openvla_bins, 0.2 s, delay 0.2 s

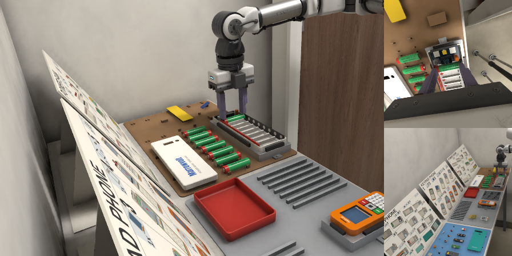R 110 -44 888, 10 90 42, 90 -26 35, 52. Base. Camera 405, -10 -90 -43

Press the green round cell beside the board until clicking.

129 134 131 128 128 128 120 128 128 128
